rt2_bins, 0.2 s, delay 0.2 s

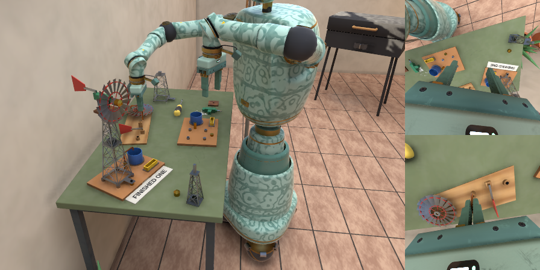R 570 -218 109, -1 2 -100, 53 85 1, 5. L 422 156 306, 0 0 -100, 89 45 0, 67. Base. Camera 939 1034 729, -41 -75 -51, -88 48 0

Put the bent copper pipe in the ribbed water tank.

0 97 145 132 127 127 68 254 128 128 128 128 128 128 99 128 128 128
